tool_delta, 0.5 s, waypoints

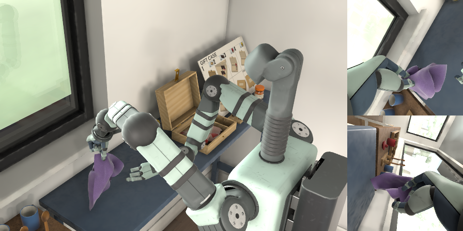R -123 994 1157, -82 51 26, -47 -33 -82, 19, tips 12 18 104, 13 61 105, 5 37 63, -8 34 55. L -215 878 1125, 8 99 -9, 63 -12 -77, 0, tips 12 -32 106, 15 -43 106, 5 -38 53, -9 -36 47. Base. Camera 1119, 1 54 84, 100 -2 0

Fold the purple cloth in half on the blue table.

R499534508518469481499t500500501i500500500m500500500r500500500 L500500500t501487496i501510496m500500500r500500500 B500500500
